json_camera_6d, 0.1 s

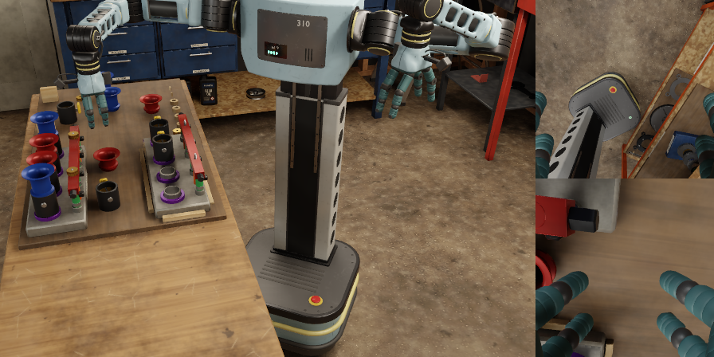R -467 -167 1622, 0 85 53, -37 -49 79, 52, tips 19 -34 131, 19 34 131, -19 34 131, -19 -34 131. L 308 -171 1323, -1 84 54, -77 34 -54, 112, tips 19 66 131, 19 -66 131, -19 -66 131, -19 66 131. Base. Camera 1702, 1 -84 -54
{"right": {"position": [-0.467, -0.167, 1.622], "rotation": [-0.928, 0.198, -0.317, -0.374, -0.493, 0.786], "gripper": 0.052, "thumb": [0.019, -0.034, 0.131], "index": [0.019, 0.034, 0.131], "middle": [-0.019, 0.034, 0.131], "ring": [-0.019, -0.034, 0.131]}, "left": {"position": [0.308, -0.171, 1.323], "rotation": [0.634, 0.423, -0.648, -0.774, 0.337, -0.537], "gripper": 0.112, "thumb": [0.019, 0.066, 0.131], "index": [0.019, -0.066, 0.131], "middle": [-0.019, -0.066, 0.131], "ring": [-0.019, 0.066, 0.131]}, "base": [0.000, 0.000, 0.000]}

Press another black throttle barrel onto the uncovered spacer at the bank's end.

{"right": {"position": [-0.516, -0.196, 1.673], "rotation": [-0.946, 0.173, -0.275, -0.325, -0.510, 0.796], "gripper": 0.052, "thumb": [0.019, -0.034, 0.132], "index": [0.019, 0.034, 0.131], "middle": [-0.019, 0.034, 0.131], "ring": [-0.019, -0.034, 0.131]}, "left": {"position": [0.308, -0.171, 1.323], "rotation": [0.634, 0.423, -0.648, -0.774, 0.337, -0.537], "gripper": 0.112, "thumb": [0.019, 0.066, 0.131], "index": [0.019, -0.066, 0.131], "middle": [-0.019, -0.066, 0.131], "ring": [-0.019, 0.066, 0.131]}, "base": [0.000, 0.000, 0.000]}
